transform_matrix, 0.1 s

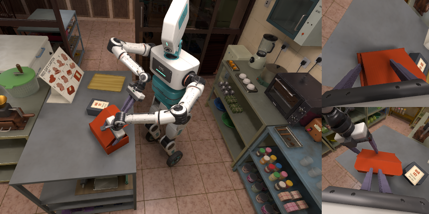R 456 30 203, 62 1 -79, 2 -100 1, 20. L 603 91 111, 16 -38 -91, 4 -92 40, 109. Base. Camera 828 752 1073, -49 -50 -71, -78 62 9
right matrix: 0.785 0.018 0.619 0.456 0.019 -1.000 0.006 0.030 0.619 0.007 -0.785 0.203; gripper: 0.020
left matrix: 0.986 0.044 0.163 0.603 0.104 -0.917 -0.385 0.091 0.132 0.396 -0.908 0.111; gripper: 0.109
base: 0.000 0.000 0.000

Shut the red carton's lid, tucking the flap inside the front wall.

right matrix: 0.787 0.027 0.617 0.466 0.019 -1.000 0.020 0.036 0.617 -0.004 -0.787 0.188
left matrix: 0.987 0.033 0.156 0.602 0.093 -0.913 -0.397 0.092 0.130 0.407 -0.904 0.094; gripper: 0.110
